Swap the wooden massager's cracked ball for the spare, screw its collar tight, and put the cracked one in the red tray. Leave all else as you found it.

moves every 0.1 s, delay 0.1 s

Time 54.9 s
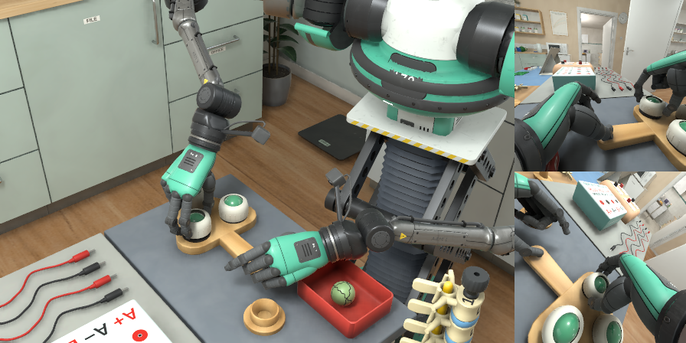C535 R471678464501600500431500428050t516513625i524578625m506578625r489543556l478542551e460602558 L495679438428563528562540567034t519486622i515417626m507456574r490459566l478461559e628668450

R498501500500558500500e500502447 Lt488514499
R498501500500558500500t498510499m500494499 Lt490514499
R499501500500558500500 Lt490513499
R499501500501555501500t499508500i500498500m500496499e509509454 Lt490513499
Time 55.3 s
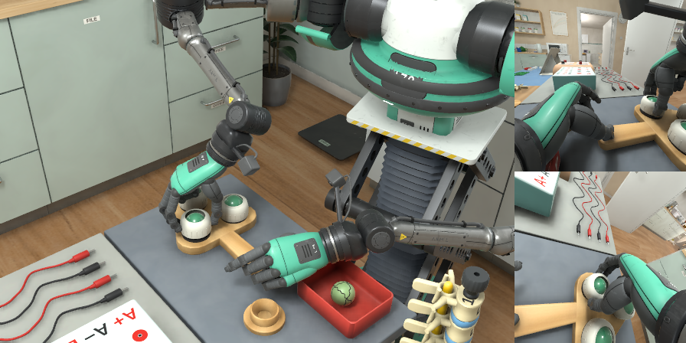C535 R471678464501600499400501501050t515512624i524577625m506577625r489543556l478542551e461604538 L495680438428564528562540567035t521486622i515417626m507456574r490459566l478461559e629667450

R500501501501546500500t501502500i500499500m500499500
R500501500501534500500t502500500i500501500m500501500
R500501500500518500500t502499500i500502500m500501500
R499500500500503500500t501498500i500502500m500502500
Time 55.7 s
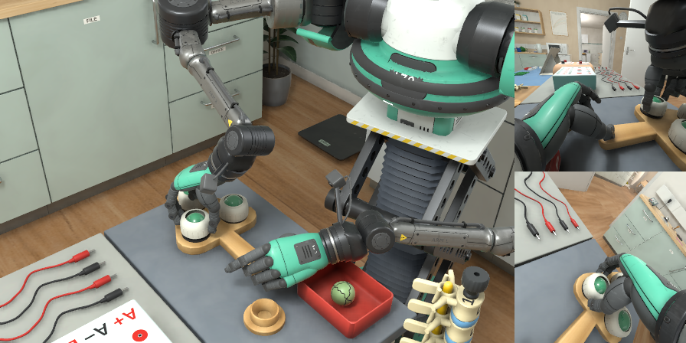C535 R471678464500600500413500549053t516511624i524578625m506579625r489543556l478542551e464607527 L495680438428564528562540567035t522486622i515417626m507456574r490459566l478461559e629667449

R499500500500487500500t500497500i500503500m500502500 Lt489513499
R499500499500473500500t500494500i500507500m500507500r500499502l500499501e495491516
R499500499500458500500i500508500m500508500r500498503l500498503
R498500499500448500500t499498500r500498506l501497504
